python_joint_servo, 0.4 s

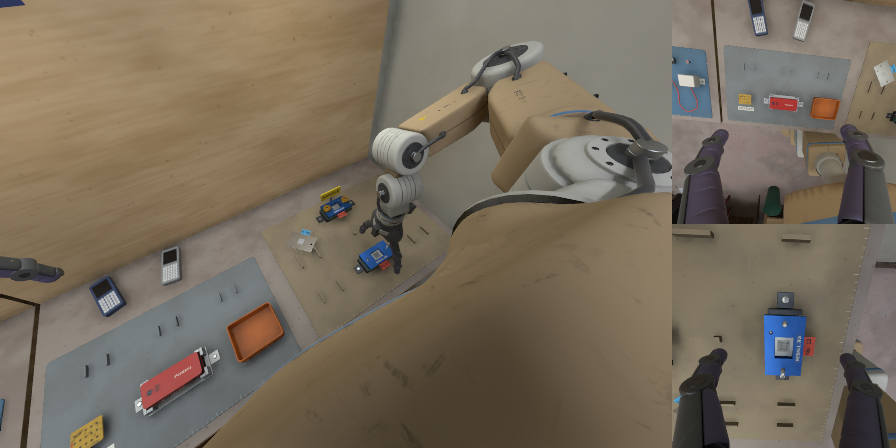R joints 87 62 -117 137 -69 -23 -10, 217 -340 61, 0 0 -100, -99 15 0, 126, tips 0 -75 145, 0 74 147. L joints 138 22 -109 101 -84 42 -106, 358 198 373, 0 0 -100, 0 -100 0, 126, tips 0 75 146, 0 -74 147. Torso joints 569. Base. Head -42 54. Camera 71 -50 605, 43 -39 -82, -67 -75 0
right.servo_j([1.527, 1.079, -2.050, 2.393, -1.209, -0.397, -0.178])
right.gripper.move(0.126)
right.move_thumb(0.000, -0.075, 0.145)
right.move_index(0.000, 0.074, 0.147)
left.servo_j([2.403, 0.385, -1.895, 1.757, -1.458, 0.742, -1.854])
left.gripper.move(0.126)
left.move_thumb(0.000, 0.075, 0.146)
left.move_index(0.000, -0.074, 0.147)
torso.move(0.569)
base.move(0.000, 0.000, 0.000)
head.move(-0.730, 0.951)

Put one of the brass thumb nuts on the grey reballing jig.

right.servo_j([1.542, 1.180, -2.038, 2.319, -1.194, -0.344, -0.393])
right.gripper.move(0.101)
right.move_thumb(0.000, -0.059, 0.146)
right.move_index(0.000, 0.057, 0.146)
head.move(-0.728, 0.950)
